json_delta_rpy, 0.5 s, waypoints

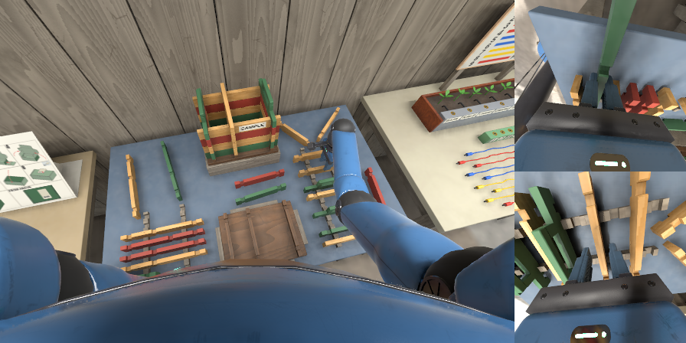R 585 -285 78, 0 0 -100, 97 23 0, 33. L 133 490 39, 6 -33 -94, 98 19 0, 14. Base. Head 0 62. Camera 95 0 927, 47 0 -88, 0 -100 0

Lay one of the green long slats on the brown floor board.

{"right": {"position": {"x": 0.2, "y": -0.1, "z": 13.1}}, "left": {"position": {"x": 0.6, "y": -0.1, "z": 16.3}, "grip": 0.00}, "base": {"forward": 0.0, "left": 0.1, "turn_left": 0.0}}
